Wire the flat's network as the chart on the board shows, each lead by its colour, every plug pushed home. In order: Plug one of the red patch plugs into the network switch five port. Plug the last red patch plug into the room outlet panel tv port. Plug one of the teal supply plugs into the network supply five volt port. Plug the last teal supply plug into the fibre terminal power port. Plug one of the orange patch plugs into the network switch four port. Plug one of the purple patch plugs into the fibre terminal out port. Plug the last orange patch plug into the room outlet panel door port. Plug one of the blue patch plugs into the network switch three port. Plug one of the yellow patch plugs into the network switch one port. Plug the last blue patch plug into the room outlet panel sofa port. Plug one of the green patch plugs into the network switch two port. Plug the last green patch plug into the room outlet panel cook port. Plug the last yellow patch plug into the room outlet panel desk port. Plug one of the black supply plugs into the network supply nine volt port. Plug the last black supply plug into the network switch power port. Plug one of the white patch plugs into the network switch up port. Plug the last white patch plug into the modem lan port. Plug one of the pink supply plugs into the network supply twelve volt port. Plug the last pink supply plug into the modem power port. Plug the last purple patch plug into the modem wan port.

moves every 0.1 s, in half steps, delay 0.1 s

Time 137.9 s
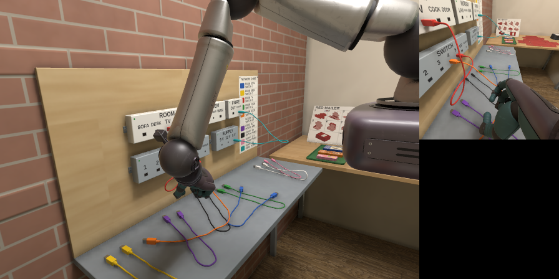C513 R478579412462582542573500568013t517527607i518566608m506543575r490540566l478539560e514460389

R425594566498518499500l500500499
R431588560498516499500
R439576552500512500500
R447566545500508500500
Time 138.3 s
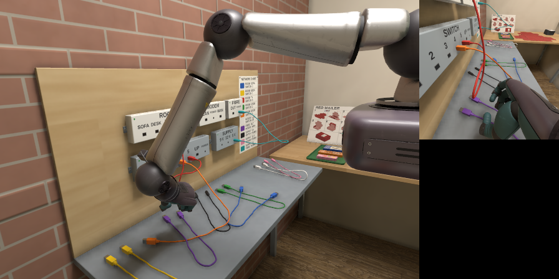C513 R467594422467583545580500560013t517527606i517567608m506543575r490540566l478539559e511479392

R457554537
R466542528499502502500
R480526519
hold
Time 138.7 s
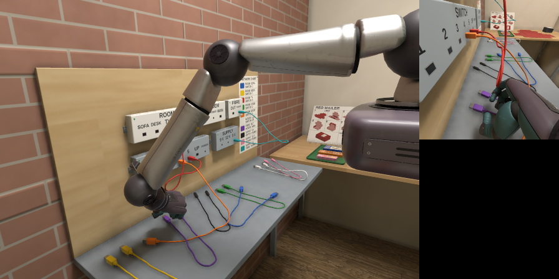C513 R461601427468583545581500559013t517527606i517567608m506543575r490540566l478539559e510491391

hold
hold
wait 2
R497514512
R492530525
